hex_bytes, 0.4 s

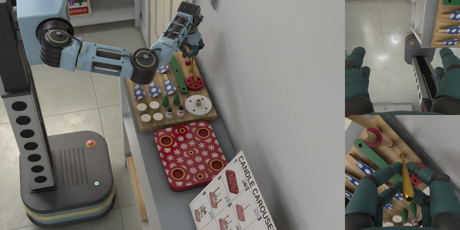R 119 1316 1459, 10 98 17, 86 0 -51, 2, tips 19 -6 131, 19 12 132, -19 5 131, -19 -6 131. L -113 1156 1723, 0 100 0, 23 0 -97, 112, tips 19 66 131, 19 -66 131, -19 -66 131, -19 66 131. Base. Camera 1475, 3 76 65, 100 -4 0

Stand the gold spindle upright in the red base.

8308026E0800800800FFF800800800800800800800800800800800800800800800800800800000800800800800800800800800800800800800800800800
